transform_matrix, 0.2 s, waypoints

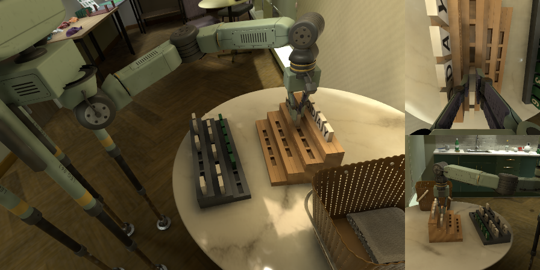R 842 -24 888, 0 0 -100, -100 7 0, 11. Base. Camera 596 -577 1346, -9 75 -65, 98 -6 -19
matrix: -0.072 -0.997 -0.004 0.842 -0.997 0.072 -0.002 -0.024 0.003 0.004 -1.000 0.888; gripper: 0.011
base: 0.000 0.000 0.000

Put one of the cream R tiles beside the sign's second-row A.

matrix: -0.072 -0.997 -0.003 0.842 -0.997 0.072 -0.002 -0.024 0.002 0.003 -1.000 0.877; gripper: 0.000
